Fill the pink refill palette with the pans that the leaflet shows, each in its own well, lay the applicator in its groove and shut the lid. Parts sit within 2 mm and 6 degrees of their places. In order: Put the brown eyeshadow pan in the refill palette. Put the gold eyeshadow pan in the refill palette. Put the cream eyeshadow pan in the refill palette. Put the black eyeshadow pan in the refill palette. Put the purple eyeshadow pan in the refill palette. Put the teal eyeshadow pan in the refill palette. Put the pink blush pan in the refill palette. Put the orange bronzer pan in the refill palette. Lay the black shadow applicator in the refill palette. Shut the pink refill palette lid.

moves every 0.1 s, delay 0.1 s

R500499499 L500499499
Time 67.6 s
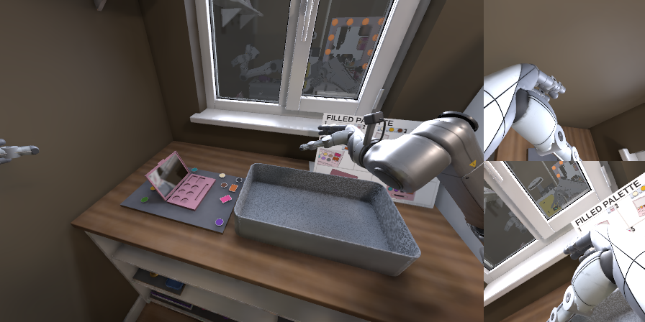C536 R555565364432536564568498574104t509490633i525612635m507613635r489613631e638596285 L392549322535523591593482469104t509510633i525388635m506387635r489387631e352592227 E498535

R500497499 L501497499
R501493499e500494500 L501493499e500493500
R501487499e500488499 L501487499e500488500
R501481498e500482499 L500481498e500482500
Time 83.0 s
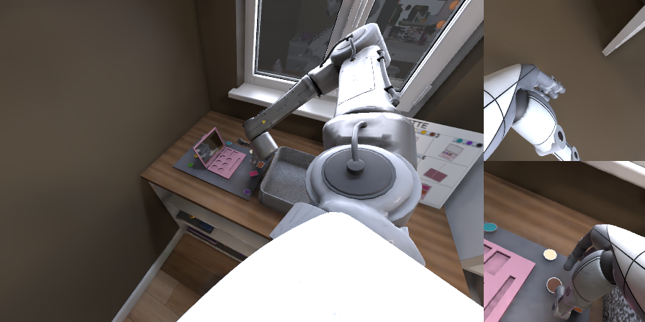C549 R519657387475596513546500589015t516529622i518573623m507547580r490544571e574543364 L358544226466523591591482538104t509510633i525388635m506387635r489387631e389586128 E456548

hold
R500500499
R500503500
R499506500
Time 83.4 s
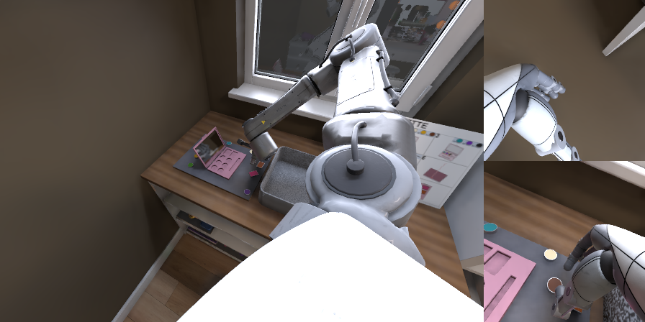C549 R518657387475596513546500589015t516529622i518573623m507547580r490544571e573544365 L358544226466523591591482538104t509510633i525388635m506387635r489387631e389586128 E456548

R497510500
R496514500
R496512501
R497508500
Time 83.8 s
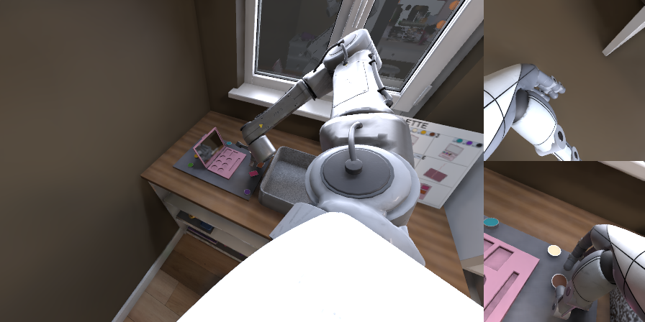C549 R517662387475596513546500589015t516529622i518573623m507547580r490544571e570548366 L358544226466523591591482538104t509510633i525388635m506387635r489387631e389586128 E456548

hold
hold
R501499500
hold
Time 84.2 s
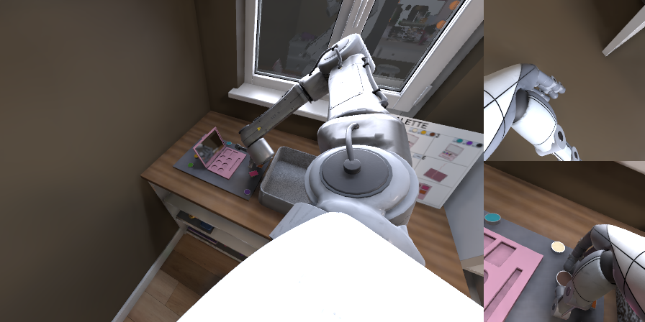C549 R516664388475596513546500589015t516529622i518573623m507547580r490544571e569549367 L358544226466523591591482538104t509510633i525388635m506387635r489387631e389586128 E456548

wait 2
Rt500503500i500497500
Rt501505500i501495500
hold
Rt500501500i500498500
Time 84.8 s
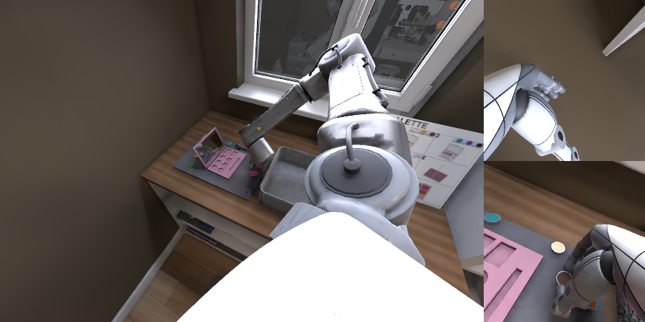C549 R516664388475596513546500589011t517532622i518570624m507547580r490544571e569549367 L358544226466523591591482538104t509510633i525388635m506387635r489387631e389586128 E456548

Rt500502499i500498499
R500500499t501506498i501495497m500500497r500500497
Rt500508498i501492497
Rt500507498m500500497r500500497
Rt500504499i500496499m500500497r500500497
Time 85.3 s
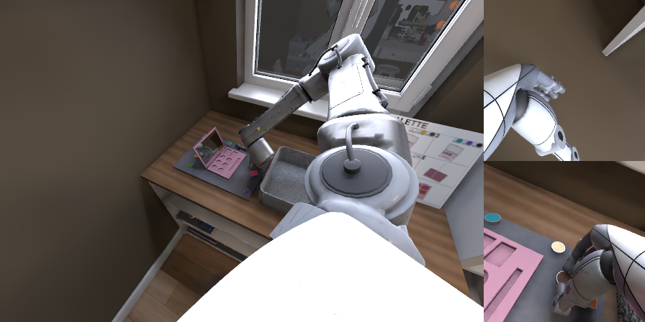C549 R516664388475596513546500589009t517533622i518569623m507547577r490544568e569549367 L358544226466523591591482538104t509510633i525388635m506387635r489387631e389586128 E456548

Rt500504499m500500497r500500497
Rt500504499m500500497
Rt500504499m500500497r499501498
hold
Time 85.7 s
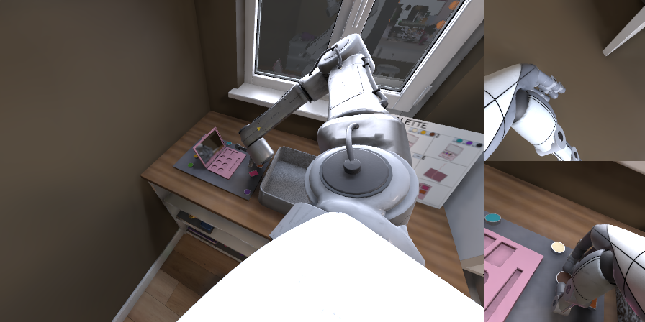C549 R516664388475596513546500589009t517533622i518569623m507547573r489544565e569549367 L358544226466523591591482538104t509510633i525388635m506387635r489387631e389586128 E456548

R501498500
R500495500
R497491500
R493486501500499500500t500505499i501495499
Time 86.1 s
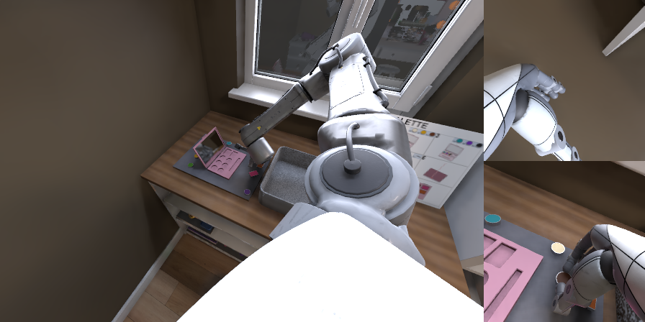C549 R516663388475596513546500589009t517533622i518568623m507547572r489545564e569547366 L358544226466523591591482538104t509510633i525388635m506387635r489387631e389586128 E456548

R485485502500498500500t500506498i501494498m500500499r500501499
R475487503500497500500t500507498m500501498r500501498
R467490504501496500500t500508498i501492497m500501498r500501498e475498507
R462492506501496500500e471498508
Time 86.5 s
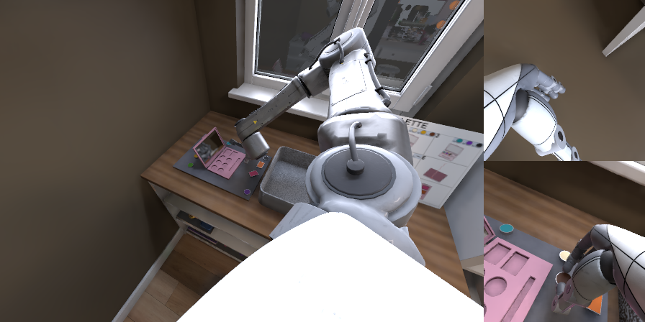C549 R508657389475596512543500590009t517533622i518568623m507548570r489546562e564545368 L358544226466523591591482538104t509510633i525388635m506387635r489387631e389586128 E456548

R461493505500495500500t500508498m500500498r500501498e472500507
R462494504500495500500e475503505
R463495504500495500500e473502505
R465496504500496500500e475504504
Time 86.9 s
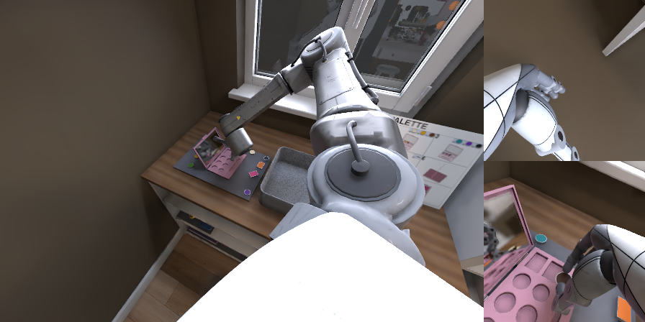C549 R491654391475596510536500593009t517533622i518568624m507548568r489547560e553545370 L358543226466523591591482538104t509510633i525388635m506387635r489387631e389586128 E456548

R472501504500497501500e479505503
R482510502
R490510502500499501500
R497509500
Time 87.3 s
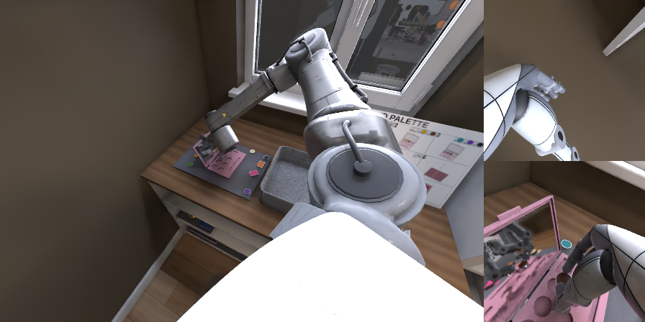C549 R480656393474596509533500594009t517533622i518568624m507548568r489547560e546548371 L358543226466523591591482538104t509510633i525388635m506387635r489387631e389586128 E456548

R501505499
R502502499
hold
hold
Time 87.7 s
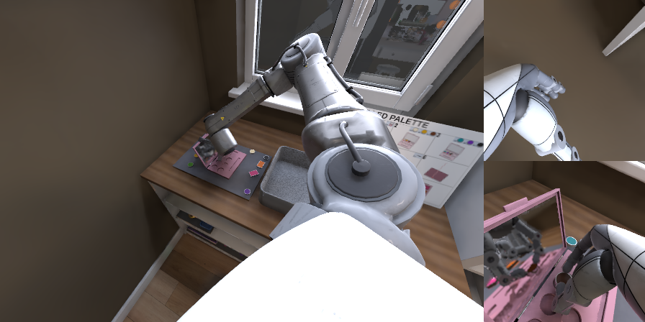C549 R480658393473596509533500595009t517533622i518568624m507548568r489547560e545549371 L358543226466523591591482538104t509510633i525388635m506387635r489387631e389586128 E456548

R500500501
hold
hold
R501501500
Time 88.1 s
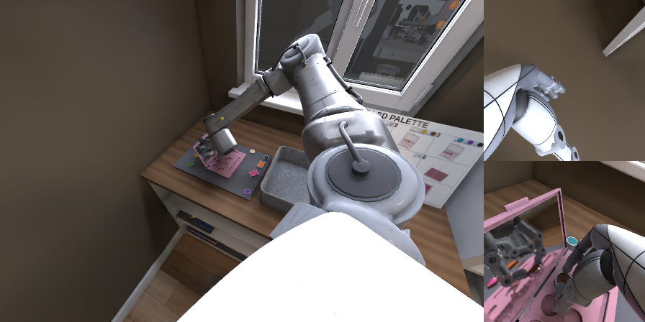C549 R480658393473596509532500595009t517533622i518568624m507548568r489547560e545550371 L358543226466523591591482538104t509510633i525388635m506387635r489387631e389586128 E456548

R501502500
R501504500
R501504500
R501504500
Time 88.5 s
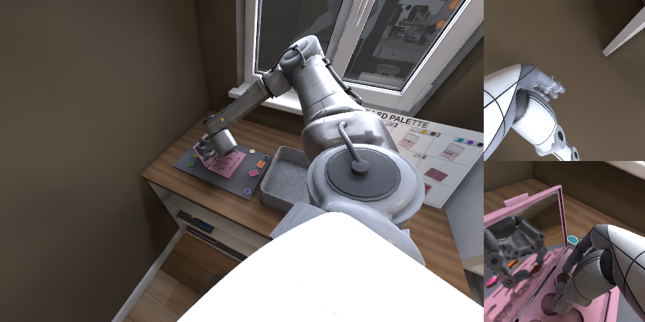C549 R480660393474596509532500595009t517533622i518568624m507548568r489547560e545551371 L358543226466523591591482538104t509510633i525388635m506387635r489387631e389586128 E456548

hold
hold
R500500500
hold
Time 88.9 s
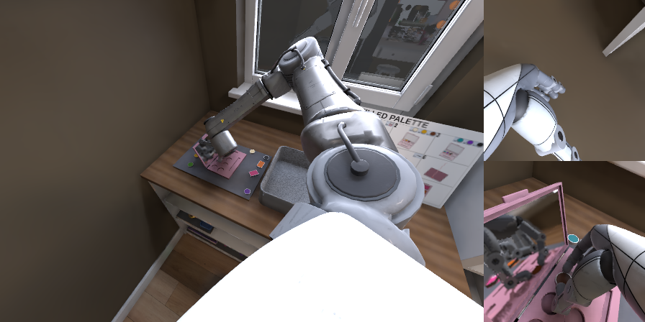C549 R480661393474596509533500595009t517533623i518568623m507548568r489547560e544551372 L358543226466523591591482538104t509510633i525388635m506387635r489387631e389586128 E456548

Rt500506498i501495498
R501499500t500502499i500498499
R501498500t500499500i500501500
hold
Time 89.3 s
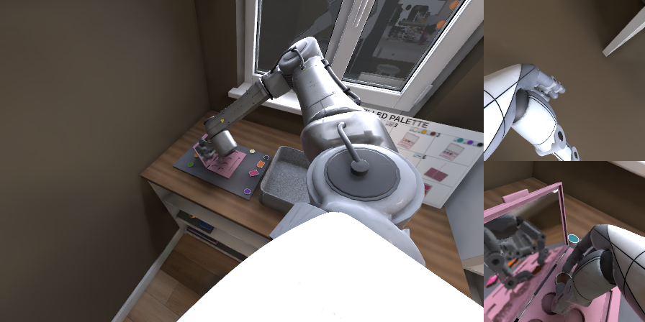C549 R480661393473596509533500595009t517532622i518568623m507548568r489547560e545551371 L358543226466523591591482538104t509510633i525388635m506387635r489387631e389586128 E456548

Rt500499500i500502500
R501499499t500498500i500502500m500500502r500499502
Rt499496500i499504500m500499506r500498505
Rm500498508r500499506
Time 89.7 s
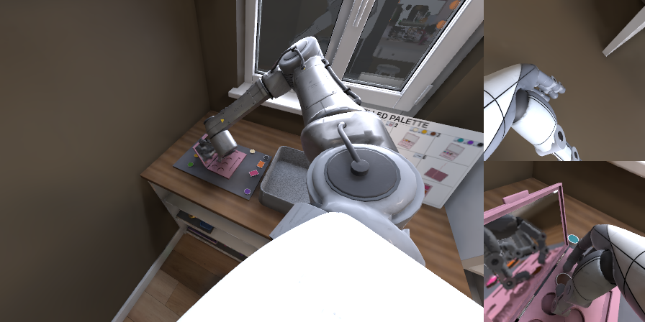C549 R480660393473596509532500595013t516530622i518571623m507548571r489545563e545551371 L358543226466523591591482538104t509510633i525388635m506387635r489387631e389586128 E456548

Rt500498500m500499508r500499506
R501498500m500500505r500499505
R500494499m500501503r501499504
R499489498500500499500
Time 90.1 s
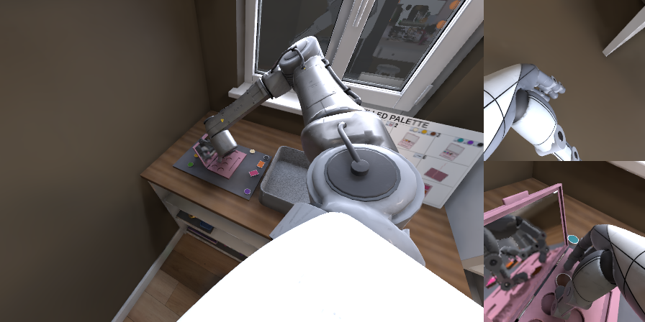C549 R479660393473596509533500595015t516528622i517573624m507547579r489544570e545550371 L358543226466523591591482538104t509510633i525388635m506387635r489387631e389586128 E456548

R496479498500501498500m500500501
R491470497500501497500
R485461495500502495500
R479455495499503493500
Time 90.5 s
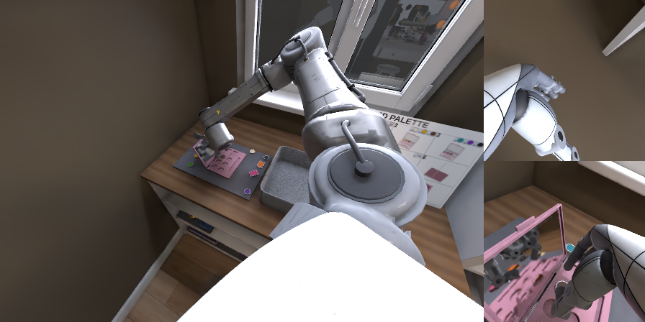C549 R476648392478597510534498594015t516528622i517573624m507547580r490544571e543544371 L358543226466523591591482538104t509510633i525388635m506387635r489387631e389586128 E456548

R474451496498503491500e474473497
R470451498498502490500
R466454502497500489500
R463461508495499487500
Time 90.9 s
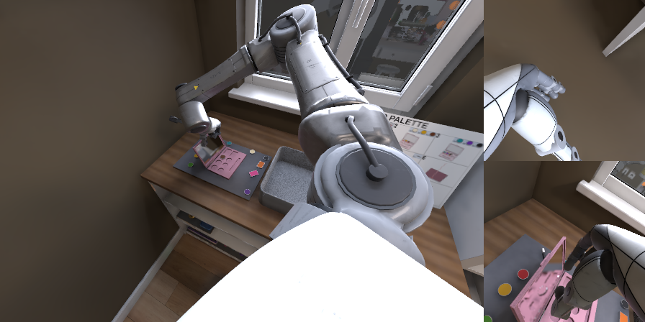C549 R464628391492599507536496593015t516528622i517573624m507547580r490544571e532534370 L358544226466523591591482538104t509510633i525388635m506387635r489387631e390586128 E456548

R462479515493497485500
R463501519493495485500
R473526515494496489500
R484545508496497493500
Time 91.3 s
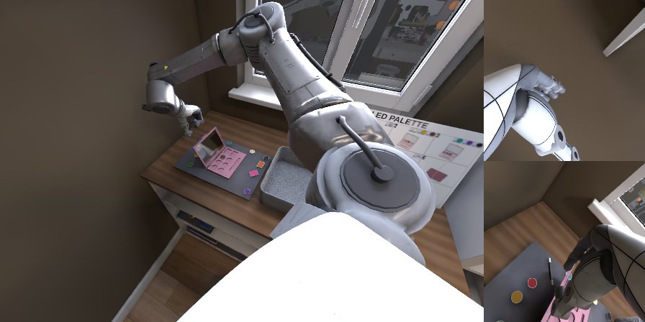C549 R450627397513599497531499595015t516528622i517573624m507547580r490544571e513538367 L358544226466523591591482538104t509510633i525388635m506387635r489387631e390586128 E456548

R494554501498498497500
R499553497500499499500
R502546495
R503538496501500500500
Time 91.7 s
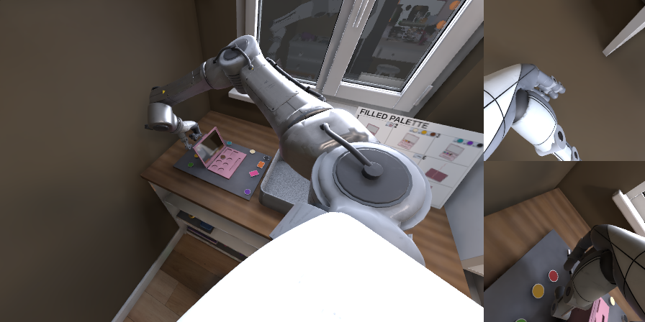C549 R448649397517598495530500595015t516528622i517573624m507547580r490544571e505552365 L358544226466523591591482538104t509510633i525388635m506387635r489387631e390586128 E456548

R503526497
R502515498
R502506499500500501500
hold
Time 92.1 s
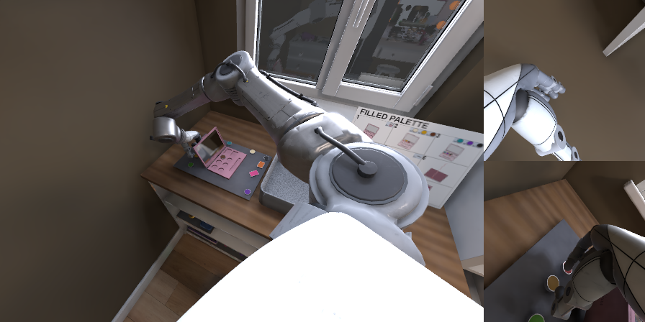C549 R448657396517598495530500595015t516528622i517573624m507547580r490544571e503557365 L358544226466523591591482538104t509510633i525388635m506387635r489387631e390586128 E456548

R502500500
hold
hold
hold
hold
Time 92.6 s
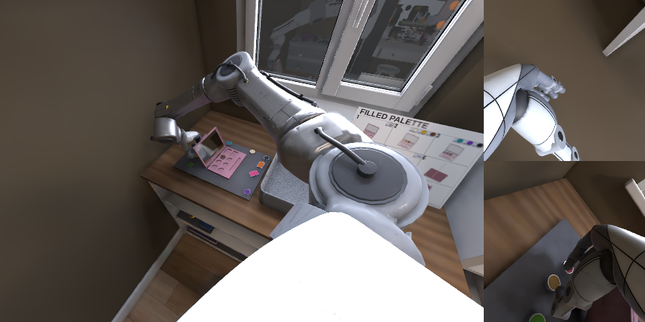C549 R448657396517598495530500595015t516528622i517573624m507547580r490544571e504557365 L358544226466523591591482538104t509510633i525388635m506387635r489387631e390586128 E456548

R502499501
hold
R502499500
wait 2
R501502500
R501505500
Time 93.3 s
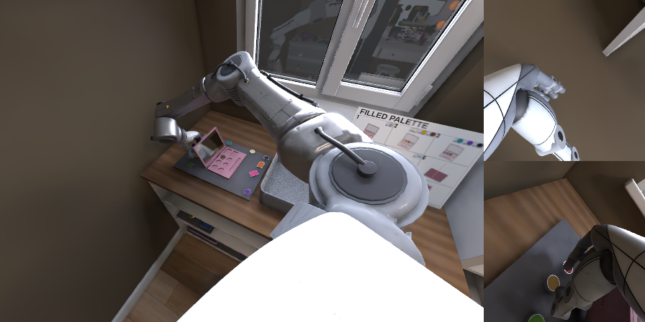C549 R448657396517598495530500595015t516528622i517573624m507547580r490544571e504557365 L358544226466523591591482538104t509510633i525388635m506387635r489387631e390586128 E456548

R502511499
R503514499
R502513499
R502508500
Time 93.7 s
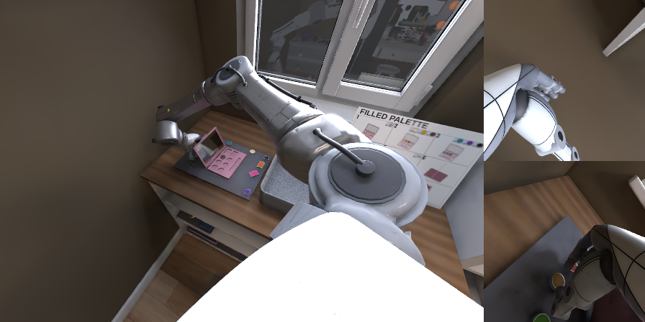C549 R449662396517598495530500595015t516528622i517573624m507547580r490544571e503561364 L358544226466523591591482538104t509510633i525388635m506387635r489387631e390586128 E456548

R502503500
hold
hold
R501499500t501504500i501497500
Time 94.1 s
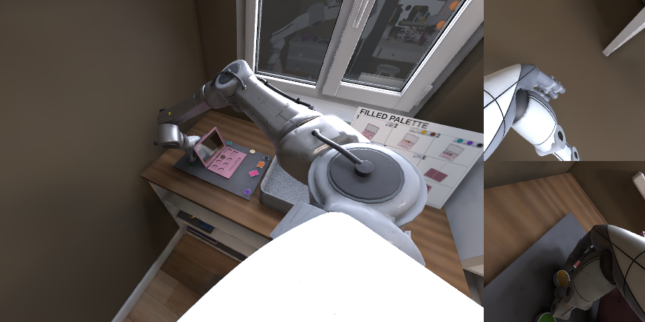C549 R449663396517598495530500595015t516528622i517573624m507547580r490544571e503562364 L358544226466523591591482538104t509510633i525388635m506387635r489387631e390586128 E456548

Rt501505500i501495500
Rt501505500
Rt500501500i499500500
Rt500503499i500497499
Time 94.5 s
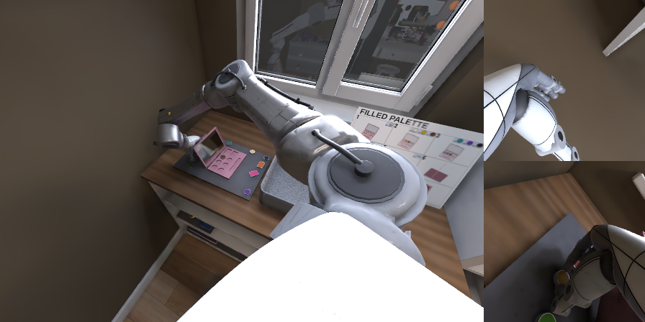C549 R449663396517598495530500595010t517532623i518570624m507547580r490544571e502562364 L358544226466523591591482538104t509510633i525388635m506387635r489387631e390586128 E456548

Rt501506498i501494498m500500497r500500497
Rt501508498i502492497
Rt500505499i501495498m500500496r500500497
Rt500504499i500496498m500500497r499500497
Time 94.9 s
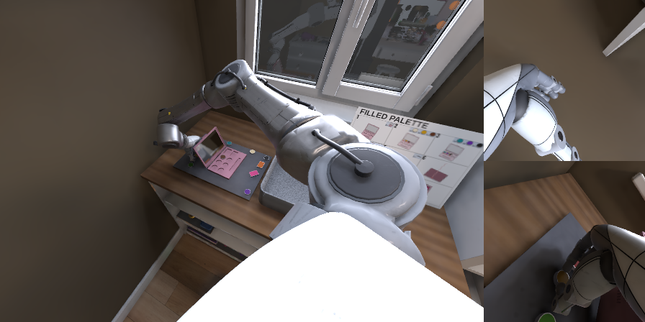C549 R449663396517598495530500595008t517533622i519568623m507547576r490544568e502561364 L358544226466523591591482538104t509510633i525388635m506387635r489387631e390586128 E456548

Rt500504499i500497499m500500497r499500497
Rt500504499m500500497r500501498
hold
hold
R501497500
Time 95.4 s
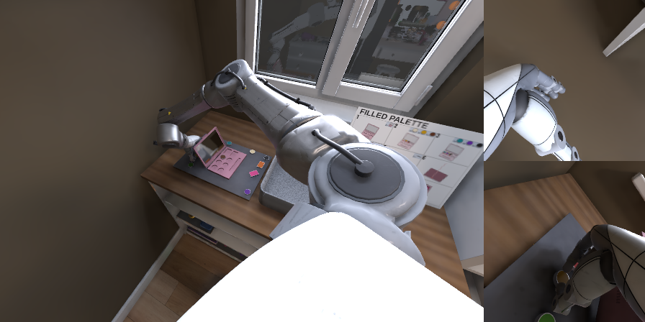C549 R449663396517598495530500595008t517533622i518568623m507547572r489545565e502561364 L358544226466523591591482538104t509510633i525388635m506387635r489387631e390586128 E456548

R501492500
R499484501500501500500t500505498i500496499m500501500
R497476501t500506498i501495498m500501499r500500499
R495468501499501499500t500506498i501494498m500501498r500501498
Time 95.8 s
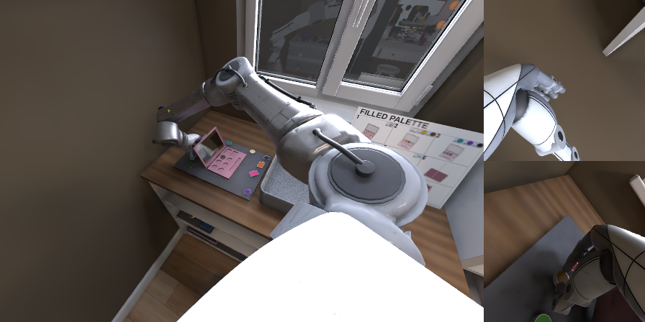C549 R448658396516598495531500595008t517534622i518569623m507547572r489545565e503558364 L358543226466523591591482538104t509510633i525388635m506387635r489387631e390586128 E456548

R495463501499502498500t500504499i501496499r500501498
R496460501499503498500t500503499i501497499
R499460498499503498500t500503499m500500501
R506462493499503499500t499504499i500496499
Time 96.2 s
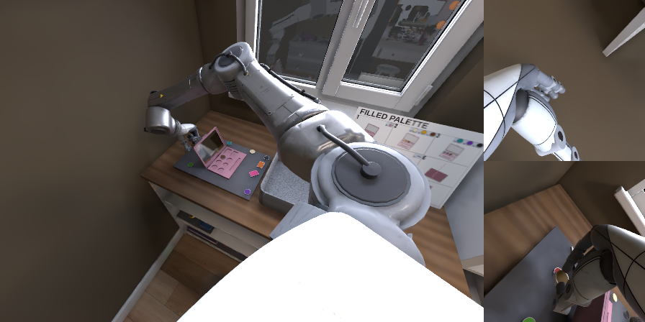C549 R446643397518598493533500594008t517534622i519568623m507548570r489546563e503548365 L358544226466523591591482538104t509510633i525388635m506387635r489387631e390586128 E456548

R514465489499503499500t500505499i500495498m500500499
R523471486499503499500t500506499i501494498m500500498r500500499
R529480484500504499500t500506498i501493497m500500498r500500498
R533494484500504500500t500507498m500500498
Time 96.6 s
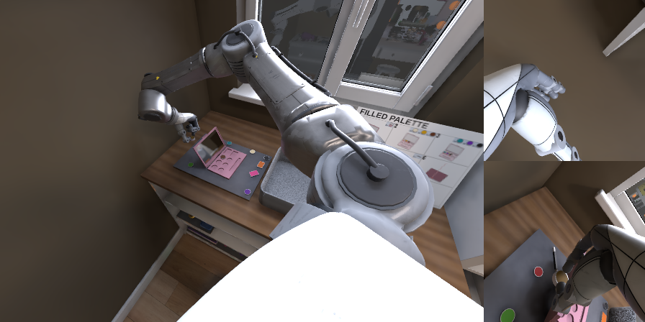C549 R452629392519598492538500593008t517534622i518568624m507548570r489546562e512539367 L358544226466523591591482538104t509510633i525388635m506387635r489387631e390586128 E456548

R534507485500504500500t500507497
R532520489500504500500t500508498i501492497r499501499
R528528493500504501500t500508498
R525533495500504501500t500507498i501493497e506514503
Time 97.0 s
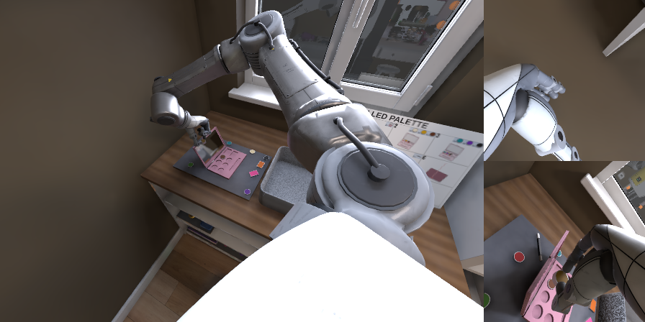C549 R465634386517598492543500590008t517534622i518568624m507548568r489547560e520540369 L358544226466523591591482538104t509510633i525388635m506387635r489387631e390586128 E456548

R522534497500504501500t500504498i501495498r500500501e505517503
R519534498t500504499m500500502r501499502e504521503
R517534499500502501500t500503499i501496499e502520502
R513530499501502501500t499503499m500500503r500499502
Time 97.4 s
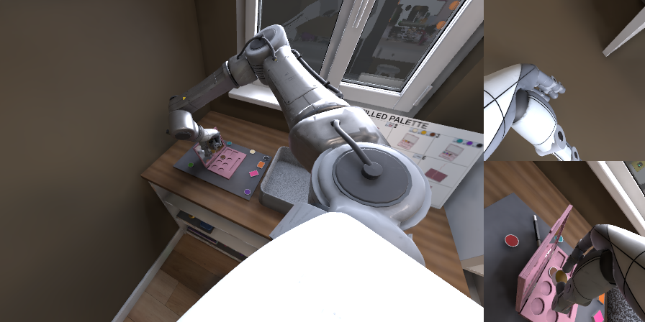C549 R474651385516598491547500588008t517534622i518568624m507548570r489546562e522548370 L358544226466523591591482538104t509510633i525388635m506387635r489387631e390587128 E456548

R509524499t499504499
R505516499t499504499
R503510499t499504499r500500501
R501504499t499504499
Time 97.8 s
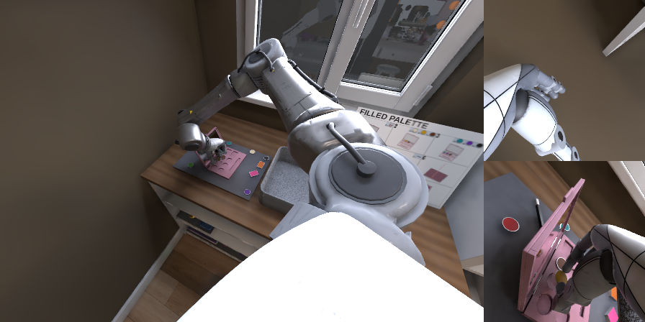C549 R476658385515598492548500588008t517534623i518568624m507548571r489545563e522553370 L358544226466523591591482538104t509510633i525388635m506387635r489387631e390586128 E456548

Rt499504499
Rt499504498m500499501
Rt499504498
Rt499503498
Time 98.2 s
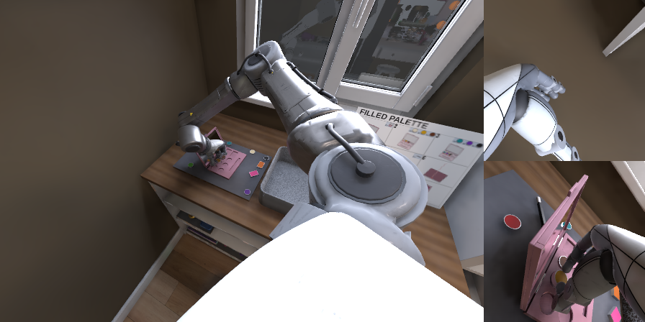C549 R476659385515598492548500588007t517534622i518568624m507547572r489546564e522553370 L358544226466523591591482538104t509510633i525388635m506387635r489387631e390586128 E456548

R502500500t499503499
R502501500t499503499
R502503499t499504499
R501504499t499504499
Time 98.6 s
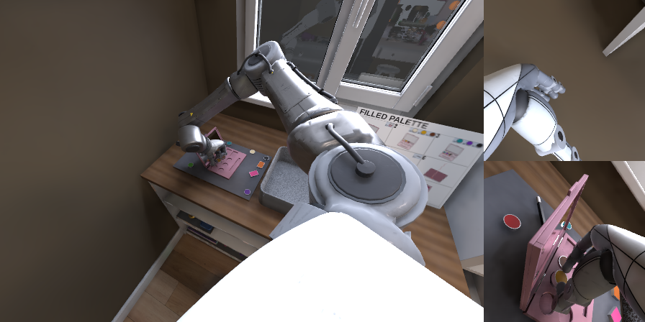C549 R476660385515598492548500588007t517534622i518568624m507547572r489546564e522553370 L358544226466523591591482538104t509510633i525388635m506387635r489387631e390586128 E456548

R501504500t499504499
R501503500t499503499
R501502500t499503499
Rt499503499
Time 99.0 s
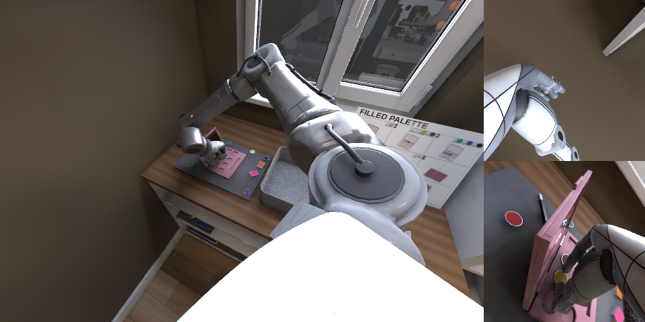C549 R476661385515598492548500588007t517534622i518568624m507547572r489546564e521554370 L358544226466523591591482538104t509510633i525388635m506387635r489387631e390586128 E456548

Rt499504499
Rt499504499
Rt499503500i500497499
R501499499t500501500i500499500
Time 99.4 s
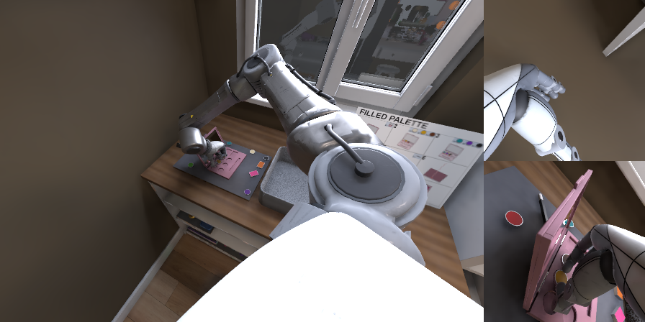C549 R476661385515598492548500588007t517534622i518568624m507547572r489546564e521555370 L358544226466523591591482538104t509510633i525388635m506387635r489387631e390586128 E456548

R501498499t500500499i500501500
R501498500t500499499
Rt500498500i500502500
Rt499496500i499503500m500500502r500499502
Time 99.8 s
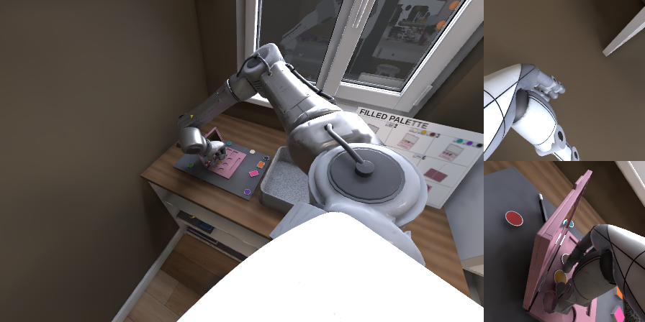C549 R476661384515598492548500588008t517533622i518568624m507547572r489546564e521554370 L358544226466523591591482538104t509510633i525388635m506387635r489387631e390586128 E456548

Rt499496500i499504500m500500505r500498505
Rm500500506r500499505
Rm500500505r500499504
Rr500500503
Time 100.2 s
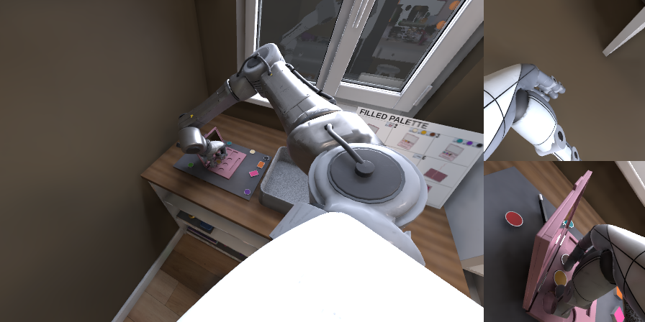C549 R476661385515598492548500588014t516529622i517573624m507547578r489544569e521554370 L358544226466523591591482538104t509510633i525388635m506387635r489387631e390586128 E456548

R502495500
R504491501501501501500
R512487503502502504500
R521487506504503507500
